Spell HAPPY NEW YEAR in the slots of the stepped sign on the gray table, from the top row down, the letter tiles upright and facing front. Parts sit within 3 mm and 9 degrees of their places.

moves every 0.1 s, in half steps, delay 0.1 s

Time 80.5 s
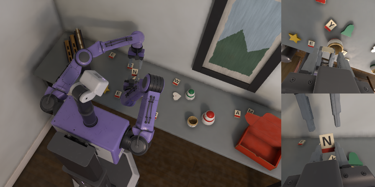C562 R493865482516524596599500484035e515776411 L494854488495596473599501483052e424794461

hold
hold
L500498500500500500500
hold
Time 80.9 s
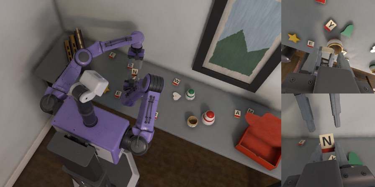C562 R493865482516524596599500484035e516776411 L494854488496596473599500484052e423794461

L500500500
hold
L500506498
L497518492
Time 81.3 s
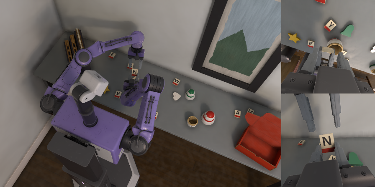C562 R493865482516524596599500484035e516776411 L494854488495596473599500484052e424794461

L497528488500502502500
L497534486
L497530488
L497524492
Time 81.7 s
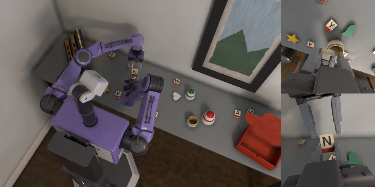C562 R493865482516524596599500484035e516776411 L493859486494596473599501483052e423795462

L498514496
L500508498
hold
hold
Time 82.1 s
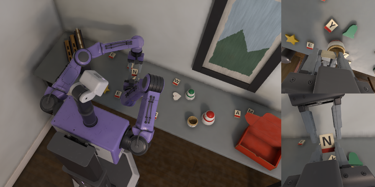C562 R493865482516524596599500484035e516776411 L493861485494596473599501483052e422795462

L500500500500500500460
L500500500500500500460
L500500500500500500460
L500500500500500500490
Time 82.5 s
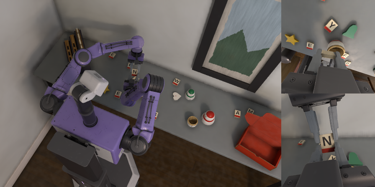C562 R493865482516524596599500484035e516776411 L493861485494596473599501483035e423795462

R500500500500500500515 L500500500500500500490
L500500498500500500490
hold
hold
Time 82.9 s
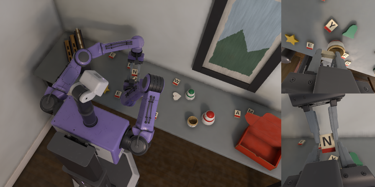C562 R493865482516524596599500484050e516776411 L493861485494596473599501483035e423795462

R500498498 L500494502
R499498492 L501484506
R496496482498502500500 L489472511500504498500
R495492470496502500500 L469464517504512496500
R492488461486504503500 L440466522507520491500e426462523
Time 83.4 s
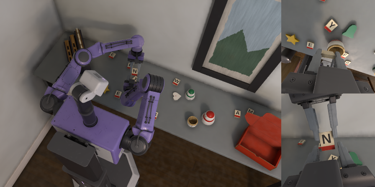C562 R493865481516524596599500484050e515776411 L493859486494596473598501483035e423795462

R491486451475506508500 L408478525509526489500e391462533
R490482455463510512500 L388490525511530487500e369470535
R485476469455510514500 L378502524511532487500e360480527
R482470482453510515500 L376508522511534489500e359490517
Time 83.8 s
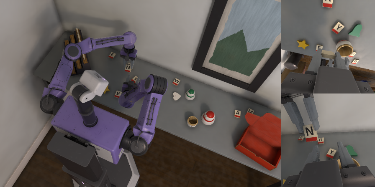C562 R491863473518536592598501480050e520770406 L480855490497598478595497470035e407789466

R482466484453510515500 L375512520511534489500e360502509
R484468479457510514500 L375516520511534489500
R486476481463508514500 L373516520513534489500
R491486487473506511500 L379518520513534489500
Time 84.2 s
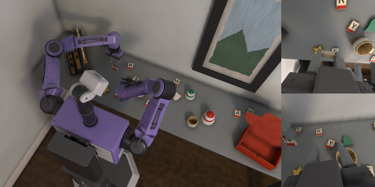C562 R489858470519560577596503474050e527764397 L460857493501599485587492452035e383788469

L391516516511534487500
L411514515511532489500e401532477
L437512510509526491500
L460508506508518495500
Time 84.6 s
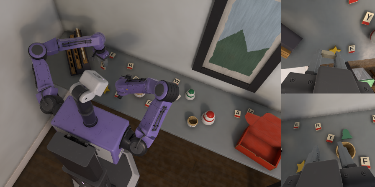C562 R488856469518570569596504471050e529763394 L441859496506599492575490435035e363792465

L482504502504510498500
R502500498 L494500501
hold
hold
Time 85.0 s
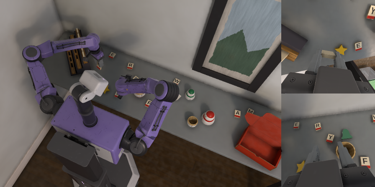C562 R488856469518570569596504471050e530763394 L436861497508600495570490429035e357794463

hold
B504500502
B514500507
B528500515
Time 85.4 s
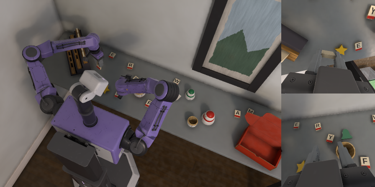C562 R488856469518570569596504471050e530763394 L436860498508600495570491429035e357794464

R503504508498500500500 B542501522
R501506510 L501506508 B554501528
B561502530
B562502531
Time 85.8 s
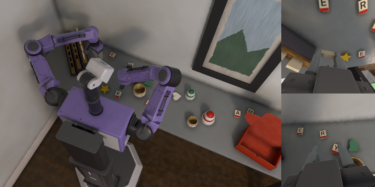C562 R488856485514570570597504476050e534763414 L434860511508600495573491433035e357794473

B559502530
B553501525
B542501520
B528501514
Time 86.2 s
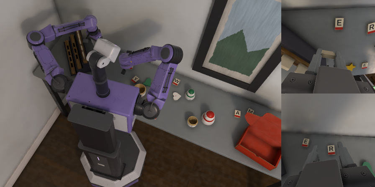C562 R486857513508570571599504485050e538763445 L430861534509600496579490439035e357794489

R501496494 B513500508
L499494492
hold
hold
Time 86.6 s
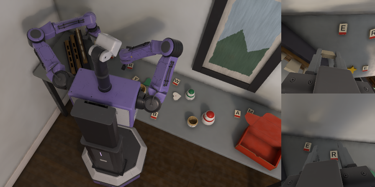C562 R485856520507570571599504487050e538763454 L428861540509600496580490441035e356794493

hold
hold
hold
hold
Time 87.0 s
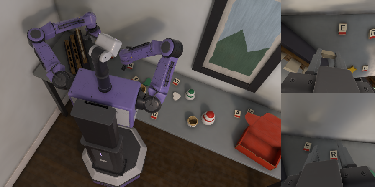C562 R485856520507570571599504487050e538763454 L429861540509600496580490441035e356794493

L494492501502506498500
L484484504506512495500
L465468509507518493500
L447454513509524493500
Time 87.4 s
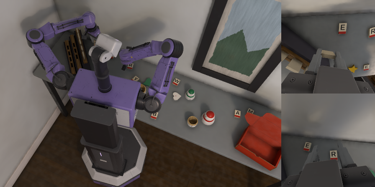C562 R485856520506570571599504487050e538763454 L427859540510599497578490438035e355794493

L427440517511526491500
L416434520513530491500
L406436523513530491500
L398442524511530493500
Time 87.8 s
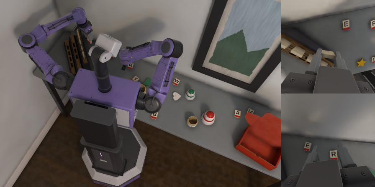C562 R485856520506570571599504487050e538763454 L415849543516599502567491426035e347796486

L392458526511528493500
L390478527511528491500
L396514526511528491500
L408548523511530491500
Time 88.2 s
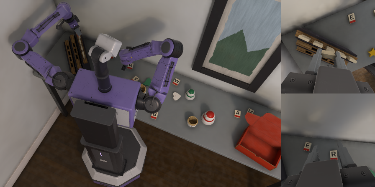C562 R485856520506570571599504487050e538763454 L397843547521597506553493415035e339800477

L431582517513530493500
L453602513513528493500
L473606507513526493500
L486596503511522493500
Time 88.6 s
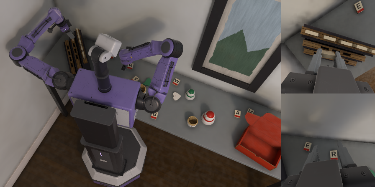C562 R485856520506570571599504487050e538763454 L386856550528596508538497407035e334806471

L494574501508516495500
L498550500
L500526500
hold
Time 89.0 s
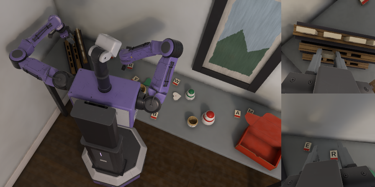C562 R485856520507570571599504487050e538763454 L385868551531595510529500404035e333809469

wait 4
L502498500
hold
hold
L502502502
L504506502
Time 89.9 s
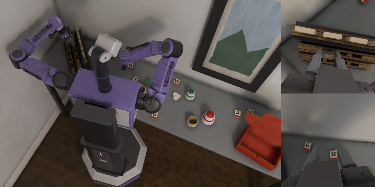C562 R485856520507570571599504487050e538763454 L385869551531595510529500404035e333810469

L502512502
L502516500
L500520500
L500520500502498498500
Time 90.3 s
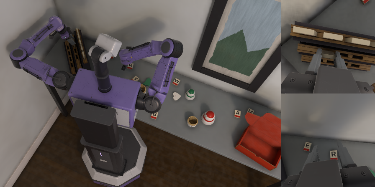C562 R485856520507570571599504487050e538763454 L385871551531595510529500404035e333809470

L500520500
L500522500
L500522502498500500500
hold
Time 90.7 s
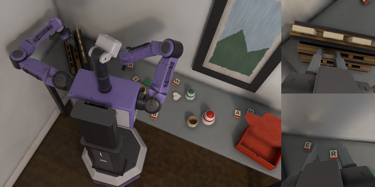C562 R485856520506570571599504487050e538763454 L385871551532594511530501405035e333810470

hold
L502508500
hold
hold
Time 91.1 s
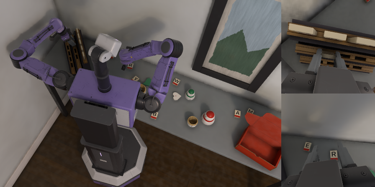C562 R485856520507570571599504487050e538763454 L385874551531594510530500405035e333810470

L502500500500500500510
L502500502500500500507
L500500500
hold
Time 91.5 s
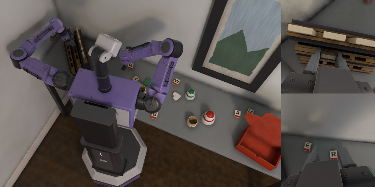C562 R485856520507570571599504487050e538763454 L386874551531594510530500405042e333810470

R502496498498500500500 L498494498
R506486497494500501500 L498482500
R524478494490502501500 L501464494498498502500
R547470485486502503500 L504442482495494507500
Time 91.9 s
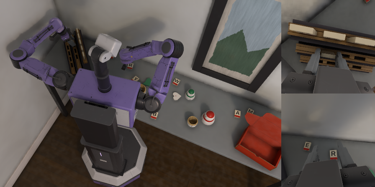C562 R485855520507571570599503487050e539763453 L385873551531594510530500405042e333810470

R576474477484502504500 L516428456489488513500
R599480468482502504500 L529424429484482518500
R613490465482502502500 L543430407480480520512
R619496463482502502500 L552442395478478522500
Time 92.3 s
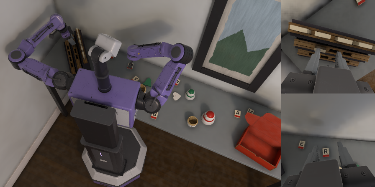C562 R498851516506577563599504486050e550761444 L388861543524597506537497407043e332809468

R619502463480504502500 L558454390476478522500
R619506463480504502500 L564464387476478522500e510486517
R615508465480504502500 L570472387476478522500e514478525
R605510468480502502500 L574480387476476522500e524472536
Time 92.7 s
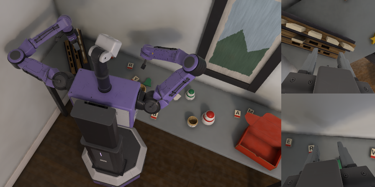C562 R518851510506584554599504484050e564763430 L398853525512599496549491413054e332807468

R586508474482502502500 L578486388476476524500e528466546
R563506482484502502500 L580494390476476522500e541458554
R539504488 L584502394476478522500
L587510397476478522500
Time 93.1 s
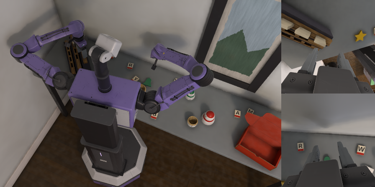C562 R531853506504589546598504483050e573768419 L411851507500599485562488423054e336802474

R508500499498502500500 L591516399476478522500
L593522401476476522500
R502500500 L596530407476476520500e602458577
L596538410476476520500e614472576
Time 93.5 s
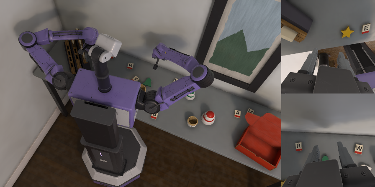C562 R533853506505590544598504482050e574769418 L426854491490595471573488433054e348792486

L599546416476476520500e624486575
L599552420476476520500e631496568
L601558426476476520500e637516563
L600566432478476520500e636528553
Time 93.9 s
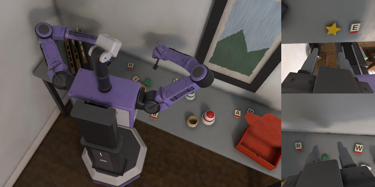C562 R533853505505590544598504482050e574769418 L442861477482589457583490445054e368788498

L599574440478476520500e635548545
L596584449478476520500e630564536
L586588458478476520500e617574525
L573590467478476520500e598576515
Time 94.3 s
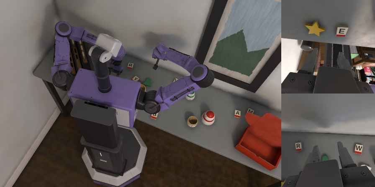C562 R533853505505590544598504482050e574769418 L456871469478581445589494456054e391794507

L552580477481480516500e573568507
L533562487487486511500e543556504
L515540493e520536502
L504522498498496502500e506520501
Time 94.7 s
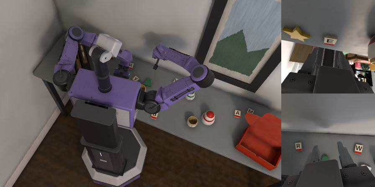C562 R533853506505590544598504482050e574769418 L466886464477571434594500467054e405806509

Le500506500
hold
hold
hold
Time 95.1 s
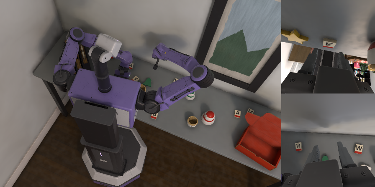C562 R533853505505590544598504482050e574769418 L466888464477571433595500468054e406808509

L500512496
L497524494
L497536490500498498500
L497536490
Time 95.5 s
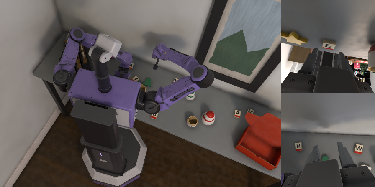C562 R533853505505590544598504482050e574769418 L466890464477571433595500468054e406809509

L497532490
L497522494500500500500
L500512496
hold
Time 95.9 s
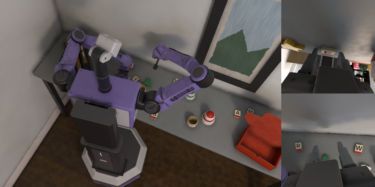C562 R533853505505590544598504482050e574769418 L466895462478571433595500469054e407812509

hold
L498500500500500500460
L498500500500500500460
L498500500500500500460
L500500500
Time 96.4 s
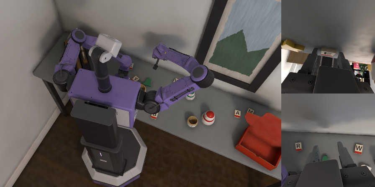C562 R533853505505590544598504482050e574769418 L466895462478571433595500469054e407812509

hold
L500500500500500500464
R500502500498500500505 L500498500
R506506495494504501500 L500490502
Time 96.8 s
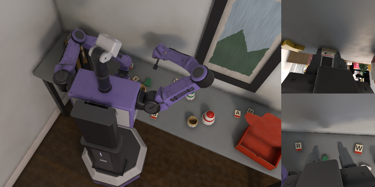C562 R533853505505590544598504482050e574769418 L466895462478571433595500469035e407812509

R515514489490508503500 L501476506502502498500
R530530477484514504500 L500452516507506491500e480464500
R547546465478518506500 L495428529515510485500e462444500
R562562454474520506500 L480410544522514478500e433428496
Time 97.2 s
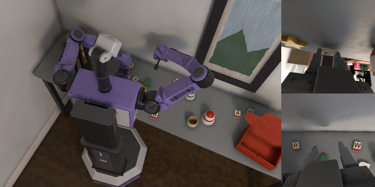C562 R536856503505592538597504476055e574770418 L466890464479573435594498467035e406810509

R571572447473520509500 L463402556528518473500e411420490
R573582443473520509500 L446406565529520471500e392426482
R575584443473522509500 L436408570531520469500e381436471
R575586445473522507500 L429416575531522469500e368448460
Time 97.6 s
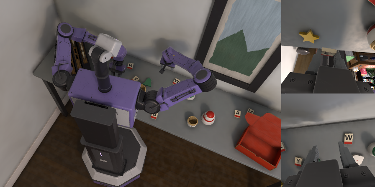C562 R548868495504597523594504465055e578774416 L460875473486585449590489457035e393797507

R571588445473522507500 L423422578531522469500e367466450
R564586452474520506500 L419428578531522471500e362484441
R553578461476520506500 L415432580531520471500
R536562474482514504500 L413438581531520471500
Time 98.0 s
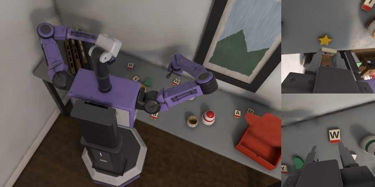C562 R559883486502600507588502453055e581781416 L447861486498594467581482444035e370790500

R519544486488510503500 L409442581529520471500
R505524493 L407448581531522471500
L403452584531522469500
L404458586531522469500
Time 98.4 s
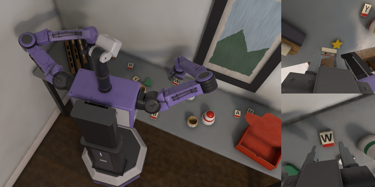C562 R563890484500600500586500448055e583784419 L434853498510598481572480433035e348794486

R500500500 L402464586531520469500
L400472586531520471500
L398480586531520471500
L396490586531520471500
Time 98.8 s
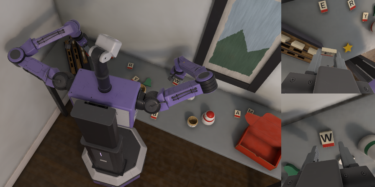C562 R563890483500600500585500448055e583785419 L416846514529596499558481420035e333806469

L396502588531520469500
L400522584531520469500
L405542579531520469500e486538441
L416570568531520469500
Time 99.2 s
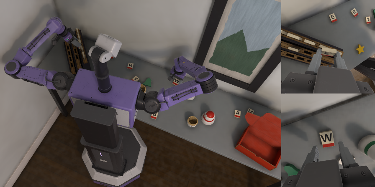C562 R563890483500600500585500448055e583785419 L399846528547588510544487411035e328816456

L431590557531518469500
L453602539529516471500
L472600523526514475500
L487582509519510484500
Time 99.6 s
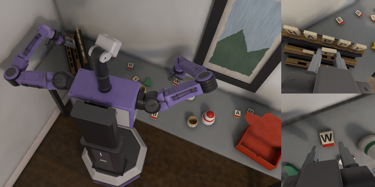C562 R563890483500600500585500448055e583784419 L389860537563575518533496406035e326821448

L494558503
L500530500
L500514498
hold
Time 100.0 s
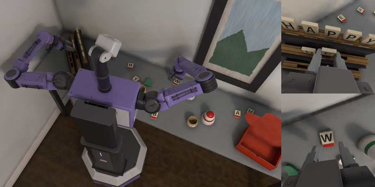C562 R563890483500600500585500448055e583784419 L387870537568571521529500404035e326823446

hold
hold
R500512500 L500502502
R500524500498500500500 L500506504498500500500
R500534500 L500512504
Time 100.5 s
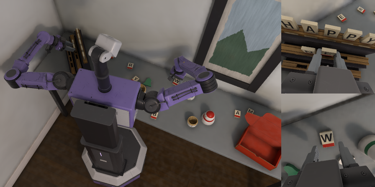C562 R563890483500600500585500448055e583785419 L387870537567571521529500404035e326823446

R500536500 L500516502
R500530500 L500520500
R500522500 L500520498
R500512500 L500520500
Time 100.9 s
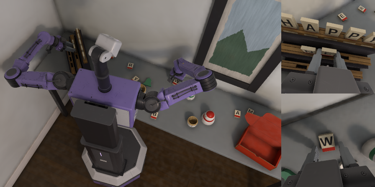C562 R563896483500600499585500448055e583787423 L387872538568571520529499404035e327823447

L500522500
hold
hold
L500500500500500500500
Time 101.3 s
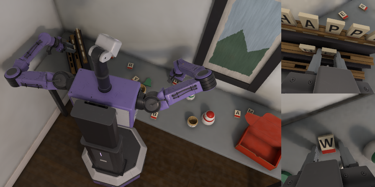C562 R563898484500600499585500448055e583788424 L387875538567571520529499404035e327823447

hold
hold
hold
R500500500500500500460 L500500500500500500510
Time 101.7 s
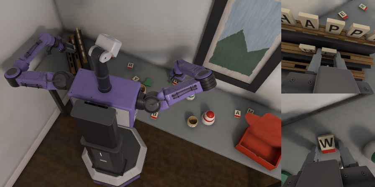C562 R563898483500600500585500448055e583788424 L387875538568571520529499404035e327823447

R500500500500500500460 L500500500500500500507
R500500500500500500460
R500500500500500500490
R500494500500500500490 L500496500
